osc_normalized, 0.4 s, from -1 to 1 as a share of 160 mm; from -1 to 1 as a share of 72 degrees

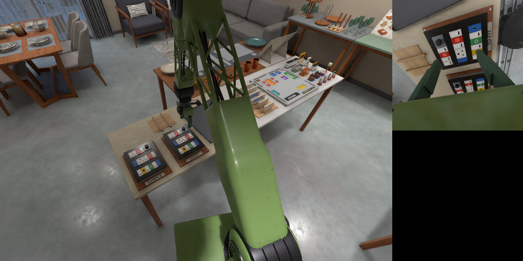R 771 104 202, 0 0 -100, -92 -39 0, 80. Head -11 49. Camera 17 180 987, 65 -12 -75, -18 -98 0

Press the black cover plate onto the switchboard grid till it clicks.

done
